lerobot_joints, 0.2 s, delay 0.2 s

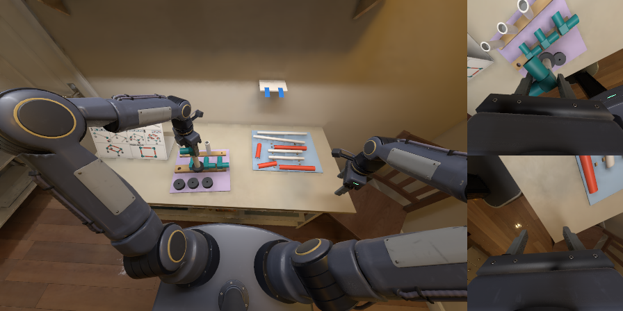R joints 53 12 33 112 -32 55 -70, 361 -380 213, 0 0 -100, 93 -37 0, 73. L joints 12 23 17 102 -30 61 -13, 446 238 234, -1 -1 -100, -55 -84 1, 50. Torso joints 576. Base. Camera 45 8 780, 58 7 -81, 11 -99 0
{"right_j1.pos": 52.7, "right_j2.pos": 12.5, "right_j3.pos": 33.4, "right_j4.pos": 111.8, "right_j5.pos": -32.0, "right_j6.pos": 54.8, "right_j7.pos": -70.4, "right_grip.pos": 66, "left_j1.pos": 12.1, "left_j2.pos": 23.1, "left_j3.pos": 17.1, "left_j4.pos": 102.1, "left_j5.pos": -30.1, "left_j6.pos": 61.3, "left_j7.pos": -13.2, "left_grip.pos": 45, "t1.pos": 575.7, "forward.pos": 0.0, "left.pos": 0.0, "turn_left.pos": 0.0}

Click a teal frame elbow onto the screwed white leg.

{"right_j1.pos": 52.7, "right_j2.pos": 12.5, "right_j3.pos": 33.4, "right_j4.pos": 111.8, "right_j5.pos": -32.1, "right_j6.pos": 54.8, "right_j7.pos": -70.4, "right_grip.pos": 66, "left_j1.pos": 15.1, "left_j2.pos": 21.1, "left_j3.pos": 13.6, "left_j4.pos": 95.7, "left_j5.pos": -26.9, "left_j6.pos": 65.4, "left_j7.pos": -9.1, "left_grip.pos": 37, "t1.pos": 575.8, "forward.pos": 0.0, "left.pos": 0.0, "turn_left.pos": 0.0}
